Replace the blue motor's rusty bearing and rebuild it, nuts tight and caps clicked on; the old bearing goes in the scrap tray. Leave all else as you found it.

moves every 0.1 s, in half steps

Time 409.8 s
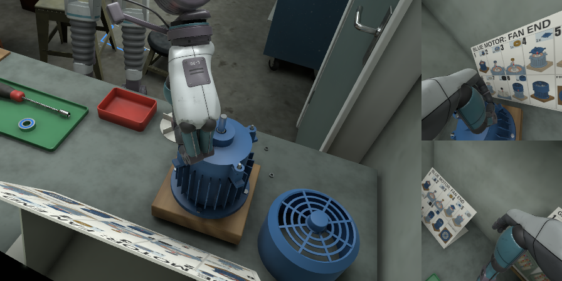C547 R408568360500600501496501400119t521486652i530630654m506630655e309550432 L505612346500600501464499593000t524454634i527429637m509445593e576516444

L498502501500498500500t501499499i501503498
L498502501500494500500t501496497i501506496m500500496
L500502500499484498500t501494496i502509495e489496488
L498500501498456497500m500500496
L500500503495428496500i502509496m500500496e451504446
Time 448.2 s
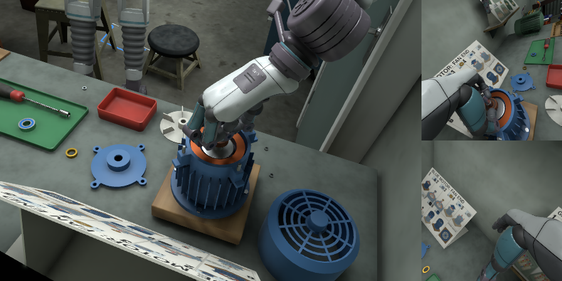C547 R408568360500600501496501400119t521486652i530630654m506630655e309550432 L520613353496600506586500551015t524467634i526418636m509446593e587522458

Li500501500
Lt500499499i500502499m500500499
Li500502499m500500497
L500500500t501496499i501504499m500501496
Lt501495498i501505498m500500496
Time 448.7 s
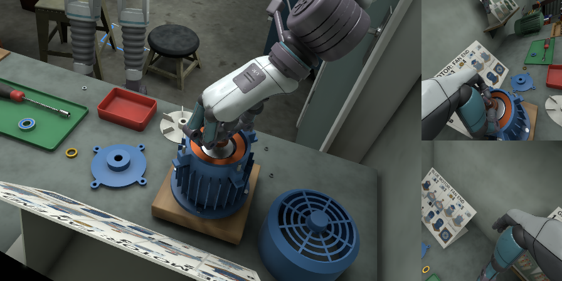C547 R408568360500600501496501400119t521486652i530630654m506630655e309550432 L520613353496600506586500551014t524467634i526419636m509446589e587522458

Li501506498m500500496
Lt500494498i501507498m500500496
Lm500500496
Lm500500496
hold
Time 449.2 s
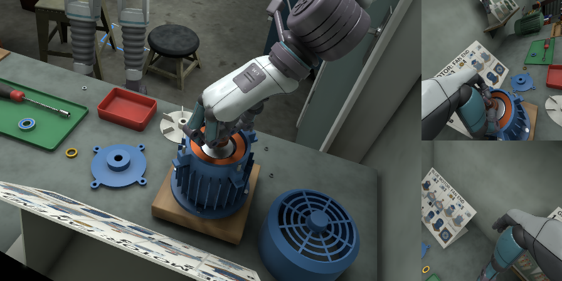C547 R408568360500600501496501400119t521486652i530630654m506630655e309550432 L520613353496600506586500551014t524467634i526419636m509446583e587522458

Lm500500496
L500500500
L500492500
L500482500m500498498
L500472500
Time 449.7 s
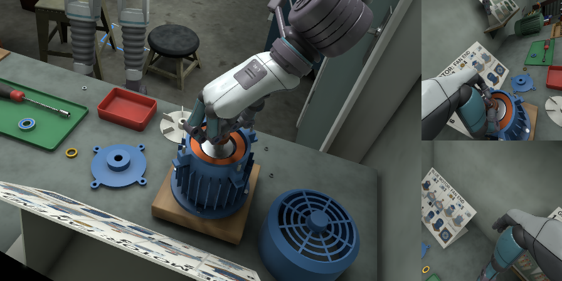C547 R408568360500600501496501400119t521486652i530630654m506630655e309551432 L520610353496600506586500551015t524467634i526419636m509445579e587521459

L500464500
L500448500
L500436500e504474509
L498434504
L493440507502502499500
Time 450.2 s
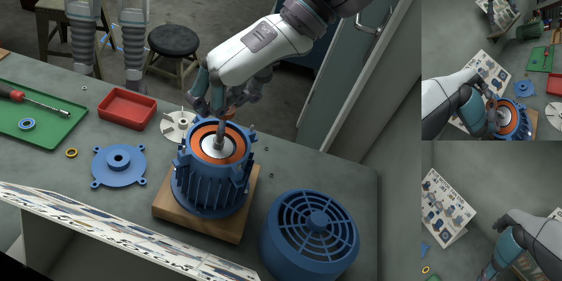C547 R408568360500600501496501400119t521486652i530630654m506630655e309550432 L520595354497600505586500551015t524467634i526419636m509444578e589516461

L484460522500504497500
L470478534
L456508552500504497500
L448530565499506496500e509498516
L445548567499508496500e508500514
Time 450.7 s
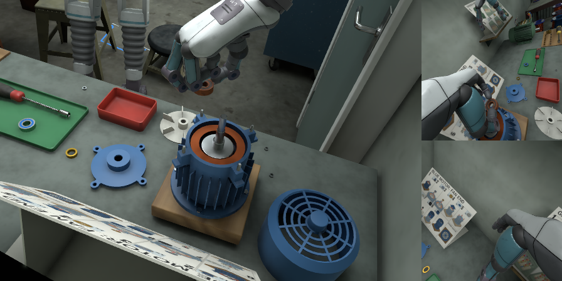C547 R408568360500600501496501400119t521486652i530630654m506630655e309550432 L510596367500600505588497547015t524467634i526419636m509444578e591515466

L444554565498508497500
L445558564496510495500
L449564566498510494500
L450562563498510494500
L450564561498510494500e492508486
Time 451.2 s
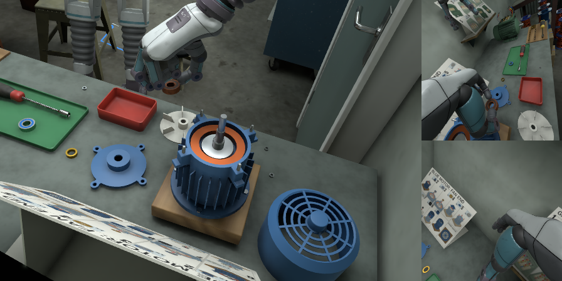C547 R408568360500600501496501400119t521486652i530630654m506630655e309550432 L496612384507600502592493539015t524467634i526419636m509444578e591518466

L448566562496508495500e488506479
L448564562496508495500
L450566563496508495500
L450564561496508495500
L450562561498508497500
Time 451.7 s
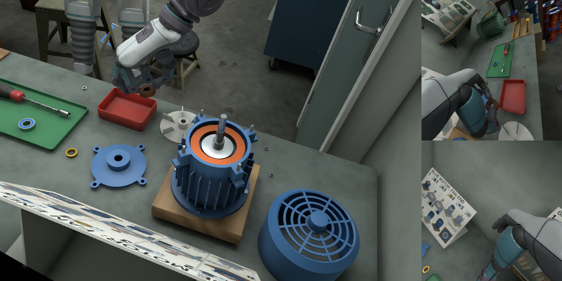C547 R408568360500600501496501400119t521486652i530630654m506630655e309550432 L482630400512599499594489533015t524467634i526419636m509444578e588521460

L453558558498506497500
L461544548498504497500
L471530535e490514483
L484514519500502500500e496506491
L495504506e499504498
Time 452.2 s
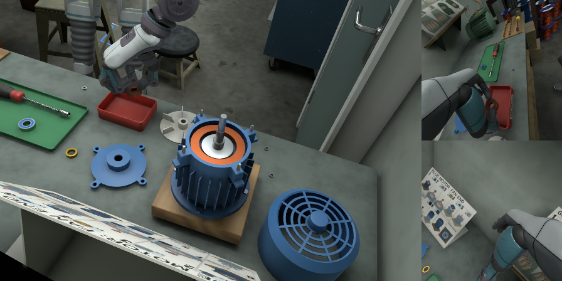C547 R408568360500600501496501400119t521486652i530630654m506630655e309550432 L474639410514599497595488530015t524467634i526419636m509444578e584527454

Le501500502
hold
hold
hold
hold
hold
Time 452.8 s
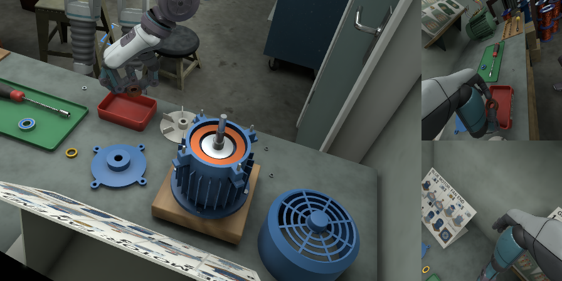C547 R408568360500600501496501400119t521486652i530630654m506630655e309550432 L474639410514599497595488530015t524467634i526419636m509444578e584527455

L501520502
L501540502
L500550503
L499546498
L500538500e490516490
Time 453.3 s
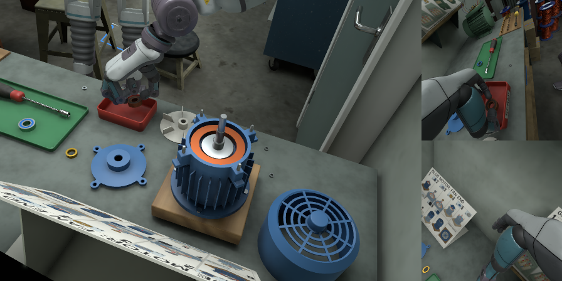C547 R408568360500600501496501400119t521486652i530630654m506630655e309550432 L474648410514599498595488530015t524467634i526419636m509444578e582532452

L500526503e494510492
L500512500e498506497
Le500504500
hold
hold
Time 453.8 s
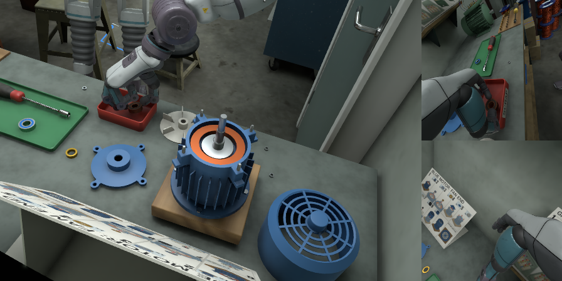C547 R408568360500600500496500400119t521486652i530630654m506630655e309550432 L474652410514599497595488530015t524467634i526419636m509444578e582534451

hold
hold
Lt500495498i501505498
Lt500498499i500502499
Lt500501500i500499500
hold
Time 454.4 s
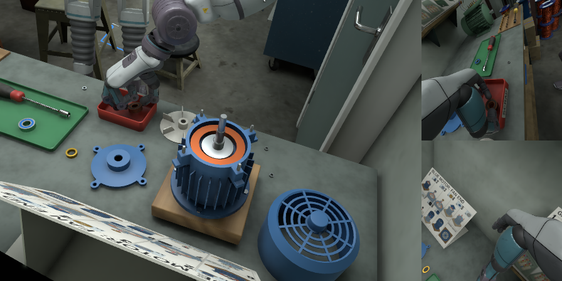C547 R408568360500600501496501400119t521486652i530630654m506630655e309550432 L474652410514599497595488530016t524467634i526419636m509444578e582534451

Lt500502500i500499500
Lt500503500i499496500m500501505
Lt500501499i499496499m500502509
Lm500501510
Lm500500508
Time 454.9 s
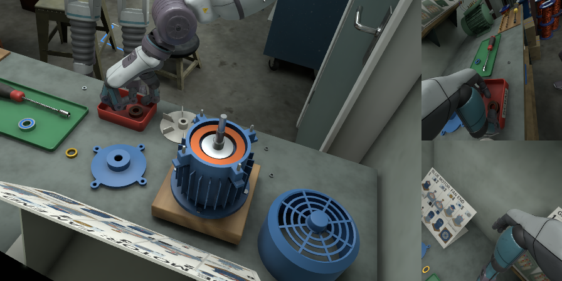C547 R408568360500600501496501400119t521486652i530630654m506630655e309550432 L474652410514599497595488530019t524469633i525415635m509446588e582534451

Lt500499500m500500506
hold
hold
L500486500t500501500
L500468500
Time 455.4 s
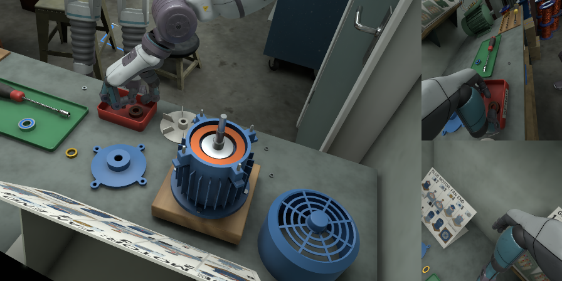C547 R408568360500600501496501400119t521486652i530630654m506630655e309550432 L474650410513599497595488530019t524469633i525414635m509446592e582533452

L500448500
L497438500
L489434495501500502500e505466504
L477438492502500503500e497466492
L453456480502500503500
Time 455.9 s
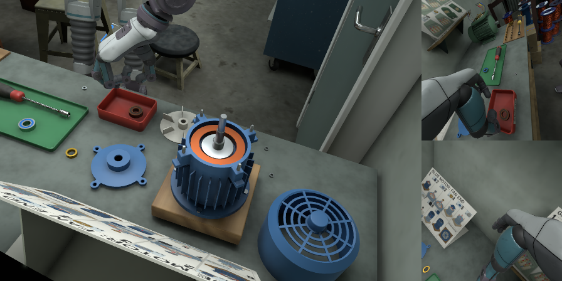C547 R408568360500600501496501400119t521486652i530630654m506630655e309550432 L471633409512599497595490530019t524470633i525414635m509446592e584526454

L430478471504498505500
L417502466505500506500
L410516464506500508500e435518424
L409528462506500508500e429524425
L410534464504500509500e430532434
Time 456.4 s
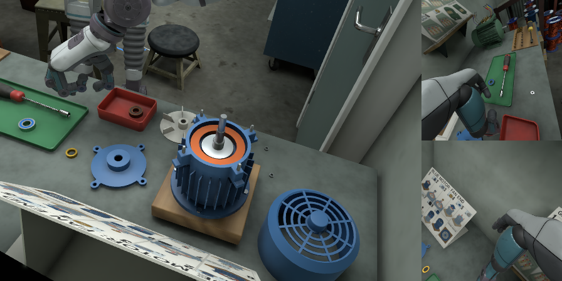C547 R408568360500600501496501400119t521486652i530630654m506630655e309550432 L447636400506600503595493530019t524470633i525414635m509446592e568529435

L413536464503498510500e431536441
L414540466503498510500e430538447
L414538466503500508500
L418532465502500506500
L434526474501500504500
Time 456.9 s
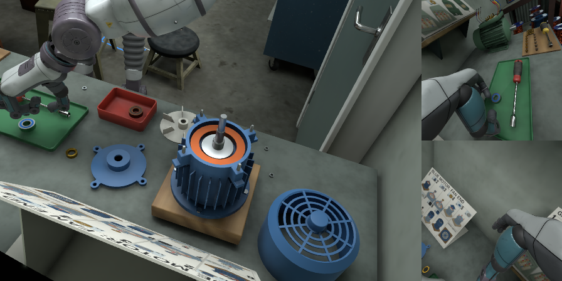C547 R408568360500600501496501400119t521486652i530630654m506630655e309550432 L424646391500600507595498530019t524470633i525414635m509446592e548538420

L452516481499500506500
L475506489
hold
hold
hold
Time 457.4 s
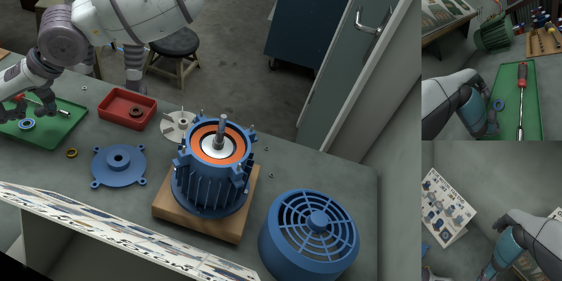C547 R408568360500600501496501400119t521486652i530630654m506630655e309550432 L419647389498600507595500530019t524470633i525414635m509446592e543541418

hold
hold
hold
hold
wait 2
L493510507
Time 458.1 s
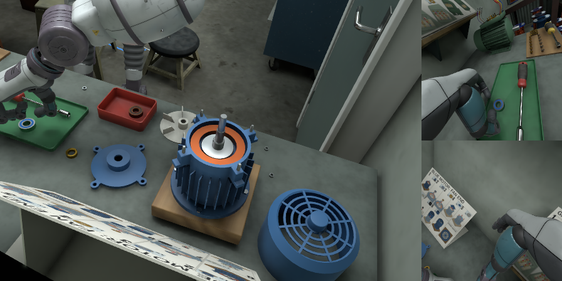C547 R408568360500600501496501400119t521486652i530630654m506630655e309550432 L419647389498600507595500530019t524470633i525414635m509446592e543541418

L485520513
L485528513
L490528507e488518497
L495526504e490514497
L498520501e494510499
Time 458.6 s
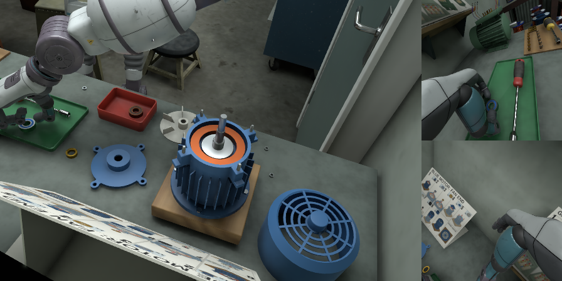C547 R408568360500600501496501400119t521486652i530630654m506630655e309550432 L416655392498600507595500530019t524470633i525414635m509446592e540546417

L502510499
L502502499
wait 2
Lt500498500i500502500
Lt500495500i500505500
hold
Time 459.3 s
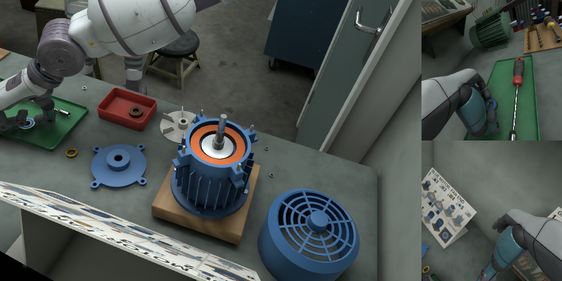C547 R408568360500600501496501400119t521486652i530630654m506630655e309550432 L416655391498600507595500530017t524468633i525416635m509446592e540547417

Li500505500
Lt500501500i500501500
Lt501499499i501503499m500500499
Lt501497498i501504498m500501496
Lt501496498i501505498
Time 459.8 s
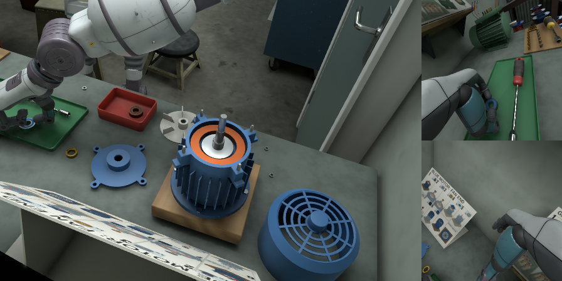C547 R408568360500600501496501400119t521486652i530630654m506630655e309550432 L416655391498600507595500530014t524467633i526418635m509446590e540546417

Lt500494498i501506498m500500496
Lm500500496
Lm500500496
Lm500500496
hold
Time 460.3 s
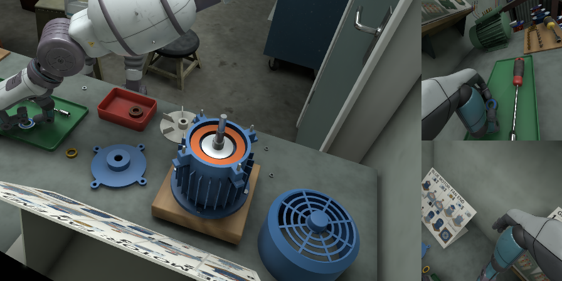C547 R408568360500600501496501400119t521486652i530630654m506630655e309550432 L416655391498600507595500530014t524467633i526418636m509446584e540546417

Lm500500496
hold
hold
L500486500m500499498
L500470500
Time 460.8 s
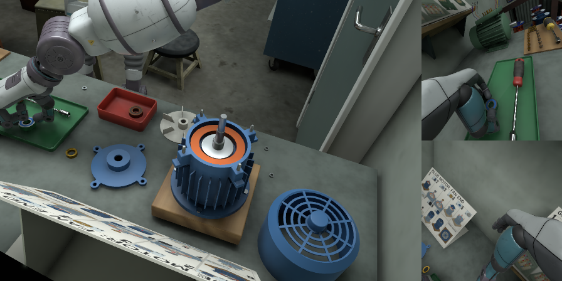C547 R408568360500600501496501400119t521486652i530630654m506630655e309550432 L416653392498600507595500530014t524467633i526418636m509446580e540546417

L505448496500498500500
L516434496m500499499
L535426487500498500500e538442512
L555424480500496500500
L568428475502496499500
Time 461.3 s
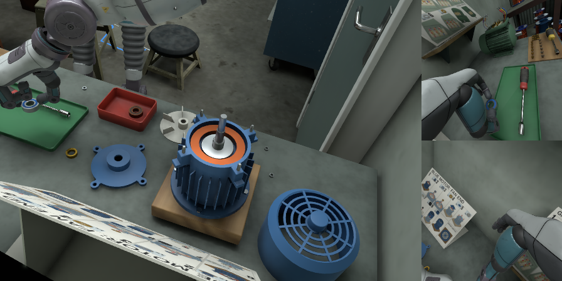C547 R408568360500600501496501400119t521486652i530630654m506630655e309550432 L425635388497600506594500533015t524467633i526418636m509444579e549534420

L576436472502496499500
L579440470502496499500e558456540
L581444472503494500500e556462543
L582446470500494500500e557470548
L584450469500494500500e555478549
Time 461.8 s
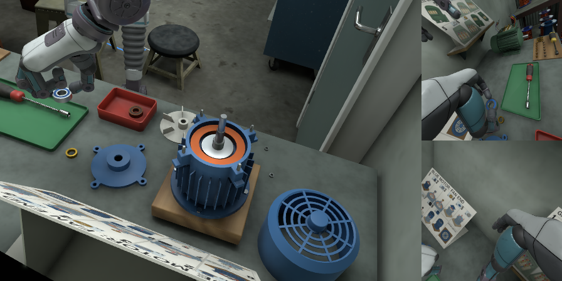C547 R408568360500600501496501400119t521486652i530630654m506630655e309550432 L447619380497600506593501537015t524467633i526418636m509444579e565523432

L585452468502494499500e549482548
L587454467502494499500e545486549
L587456467502494499500e542488548
L588460468502494499500e538490546
L590460467500494500500e536492546
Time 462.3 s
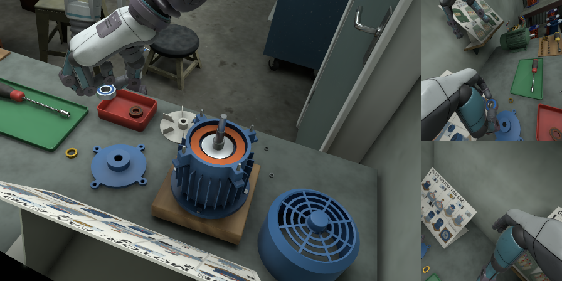C547 R408568360500600501496501400119t521486652i530630654m506630655e309550432 L471607371497600506590500543015t524467633i526418636m509444579e578520446

L589458466500494500500e533492543
L590466467502494499500e528494539
L590468467502494499500e523496535
L590462465500494500500e522492534
L593472468502494499500e518496529
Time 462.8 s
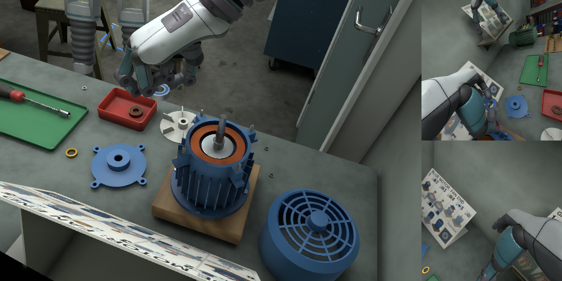C547 R408568360500600501496501400119t521486652i530630654m506630655e309550432 L496598363496600506588501548015t524467633i526418636m509444579e586518457

L593476468502494499500e515502524
L590474465499496498500e512498521
L582490470e507500513
L568498475502498499500e504504505
L546504479e502502506
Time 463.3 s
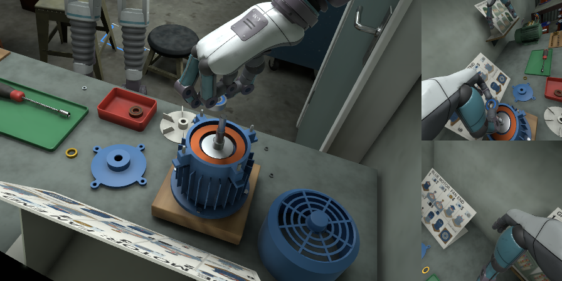C547 R408568360500600500496500400119t521486652i530630654m506630655e309550432 L518593354496600506586501550015t524467633i526418636m509444579e589519462

L529520489500498497500
L513512493499498498500
L504504499
hold
hold
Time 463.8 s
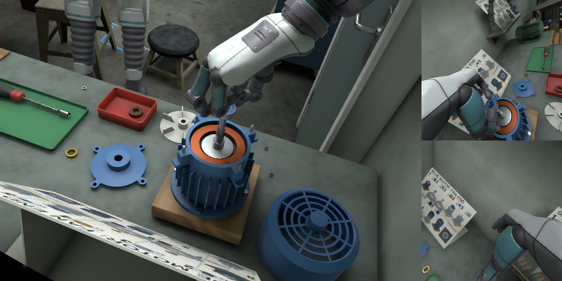C547 R408568360500600501496501400119t521486652i530630654m506630655e309550432 L520596353496600506586500551015t524467633i526418636m509444579e589520462

hold
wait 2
L499510498503500500500
L499520498
L500530500
L502534499
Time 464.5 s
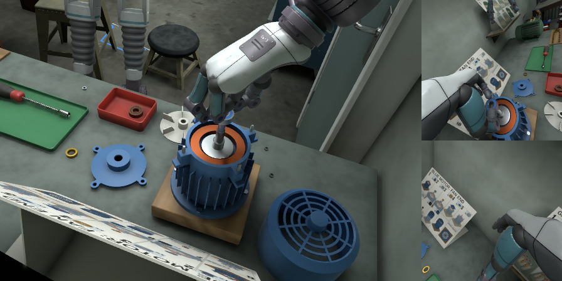C547 R408568360500600501496501400119t521486652i530630654m506630655e309550432 L520600353496600507586499551015t524467633i526418636m509444579e588521460

L500538500
L500536500
L500534500e498506497
L500532500e497504492
L498532501
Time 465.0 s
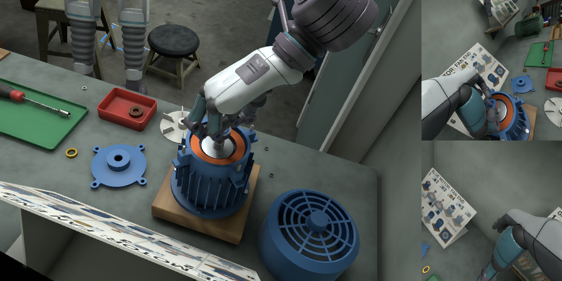C547 R408568360500600501496501400119t521486652i530630654m506630655e309550432 L520609353496600507586499551015t524467633i526418636m509444579e587524459

L498528501
L499514498
hold
hold
hold
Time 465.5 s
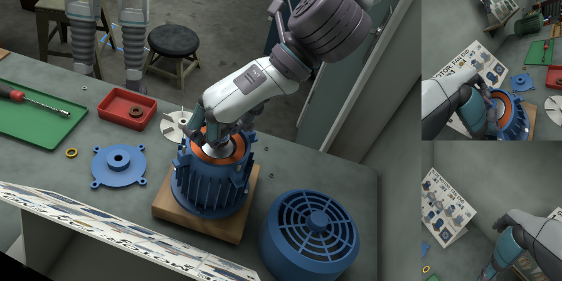C547 R408568360500600501496501400119t521486652i530630654m506630655e309551432 L520613353496600507586500551015t524467634i526419635m509444579e587525458

hold
Lt500497499i500503499
Lt499500500i500500501
Lt500501500i500499500
hold
Lt500502500i500498500
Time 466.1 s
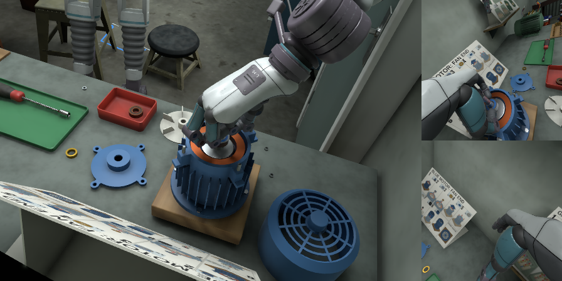C547 R408568360500600501496501400119t521486652i530630654m506630655e309551432 L520613353496600507586500551016t524468634i526418636m509444579e587525458

Li500498500
Lt500504500i499497500
hold
Lt500501500i499498500m500501503
Lt500499500m500501508
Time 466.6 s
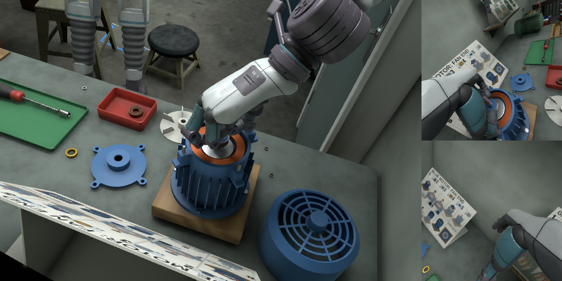C547 R408568360500600501496501400119t521486652i530630654m506630655e309551432 L520613353496600507586500551022t524472634i525415636m509445579e587525458

Lt500498500m500502509
Lm500501509
Lm500500506
Lm500499504
hold
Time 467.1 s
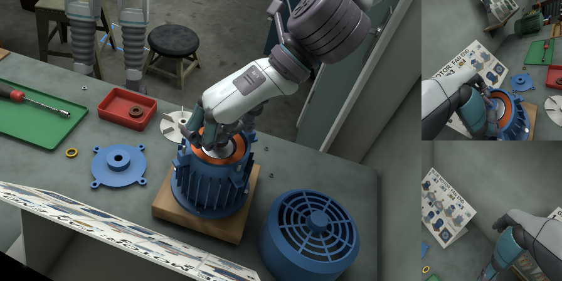C547 R408568360500600501496501400119t521486652i530630654m506630655e309551432 L520613353496600507586500551019t524470634i525414636m509446592e587525458

hold
L500478500t501497500i501504500m500500501
L500454500t501495500i501505500
L500436500t500495500
L500432503e505474511
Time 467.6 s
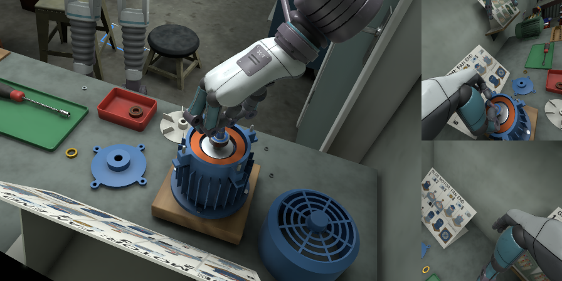C547 R408568360500600501496501400119t521486652i530630654m506630655e309550432 L520603353496600507586500551013t524465634i526419636m509446593e588523460

L495434504t500501499i500502499e504474509
L487444502501498502500t500500498i500504498m500500497e502478503
L465474510503496500500t500501500i499500500m500500501
L442494515502492499500t500501500i500500501m500500501
L422516519500490500500t500499501i500498501
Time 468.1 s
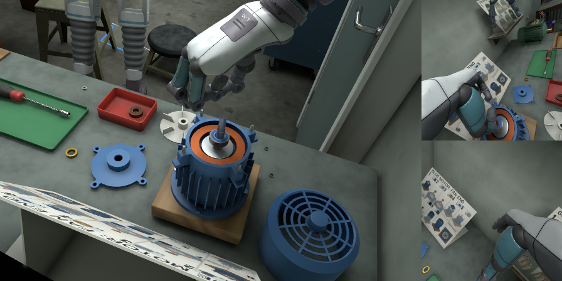C547 R408568360500600501496501400119t521486652i530630654m506630655e309551432 L511594356496600507583499555012t524466633i526420635m509446593e589518461

L413540526498488501500i500499500e490500483
L413556526498486501500e488502479
L416560524497486500500e484504474
L418564522497484500500e479504468
L419570524500484500500e476506463
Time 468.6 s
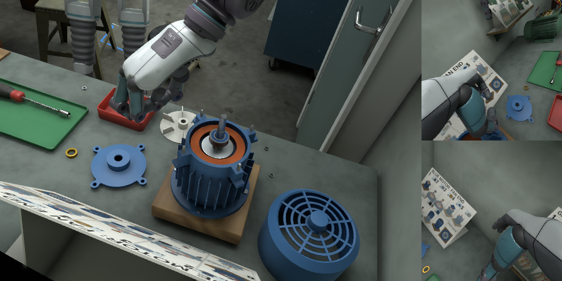C547 R408568360500600501496501400119t521486652i530630654m506630655e309550432 L488610362496600506575499566012t524465633i526419635m509446593e584519454

L422570525498484501500e471510459
L423572523498484501500
L423574523497484500500
L423574523497484500500
L425574522497484500500
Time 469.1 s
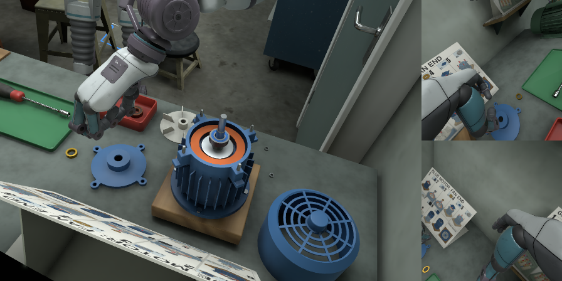C547 R408568360500600501496501400119t521486652i530630654m506630655e309550432 L467629369495600505565499576012t524465633i526419635m509446593e575525443

L428576520498484501500
L431578520498488501500
L437574518497490500500
L451562513497492500500e466560480
L467548509497494500500
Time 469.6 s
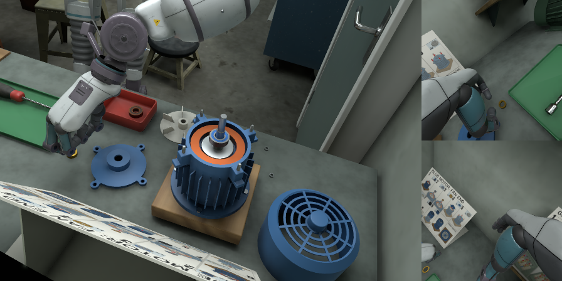C547 R408568360500600501496501400119t521486652i530630654m506630655e309550432 L450647373494600505557500582012t524465633i526419635m509446593e565544435

L484526504
hold
hold
hold
hold
hold
